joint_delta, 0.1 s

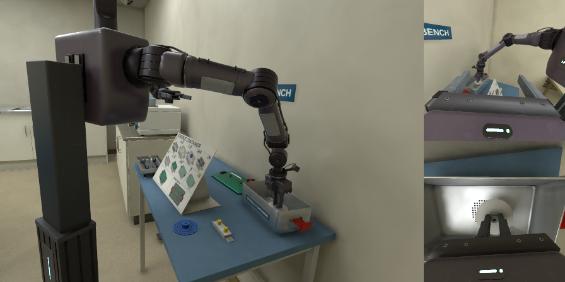R joints 78 61 -121 69 -43 3 -47, 485 -504 61, 12 -7 -99, -51 -86 0, 17. L joints 67 58 -70 102 -29 57 -116, 466 42 469, -22 -97 -7, -98 22 4, 110. Torso joints 916. Base. Camera -399 -740 506, 81 54 -22, 56 -82 6

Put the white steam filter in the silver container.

R490474506486499498514497 B500500500
